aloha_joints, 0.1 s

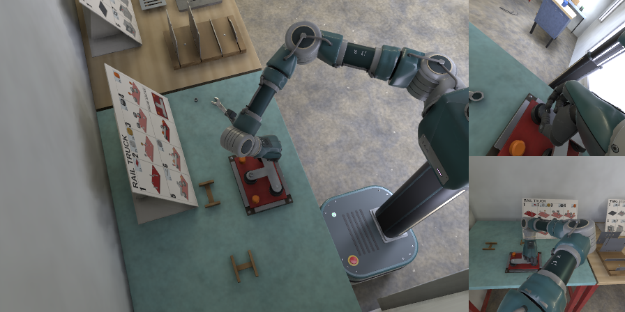R joints 91 40 -112 81 115 -99 -145, 477 -216 52, 1 -1 -100, -100 -7 -1, 2, tips 18 34 106, 19 58 107, 6 43 70, -10 40 62, -21 39 56. Torso joints 726. Base. Camera 730 291 1245, -12 -40 -91, -96 29 0
[1.587, 0.693, -1.956, 1.413, 2.001, -1.734, -2.539, 0.02, 0.018, 0.034, 0.106, 0.019, 0.058, 0.107, 0.006, 0.043, 0.070, -0.010, 0.040, 0.062, -0.021, 0.039, 0.056, 0.726, 0.000, 0.000, 0.000]

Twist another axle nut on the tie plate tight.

[1.574, 0.781, -1.929, 1.389, 2.157, -1.604, -2.238, 0.00, 0.018, 0.042, 0.102, 0.020, 0.051, 0.103, 0.006, 0.043, 0.067, -0.010, 0.040, 0.059, -0.020, 0.039, 0.055, 0.724, 0.000, 0.000, 0.000]
